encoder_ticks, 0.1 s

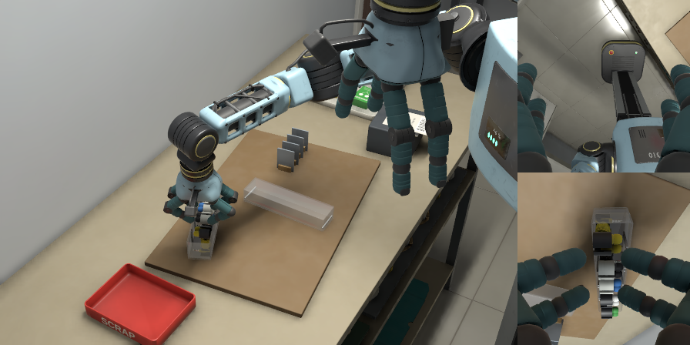R joints 53 40 -56 72 56 -96 48, 535 -328 109, -7 -14 -99, 91 -42 0, 24, tips 19 -20 109, 19 20 109, -19 20 109, -19 -20 109. L joints 156 10 -147 47 -23 115 -72, 463 197 634, 0 0 -100, 0 -100 0, 112, tips 19 66 131, 19 -66 131, -19 -66 131, -19 66 131. Torso joints 777. Base. Camera 766 705 1040, -25 -75 -61, -95 32 0
2656,2508,1413,2871,2684,955,2598,24,19,-20,109,19,20,109,-19,20,109,-19,-20,109,3821,2163,381,2587,1781,3354,1229,112,19,66,131,19,-66,131,-19,-66,131,-19,66,131,777,0,0,2048

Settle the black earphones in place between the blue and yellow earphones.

2655,2513,1415,2875,2685,954,2597,25,19,-20,109,19,20,108,-19,20,109,-19,-20,109,3821,2163,381,2587,1781,3354,1229,112,19,66,131,19,-66,131,-19,-66,131,-19,66,131,777,0,0,2048
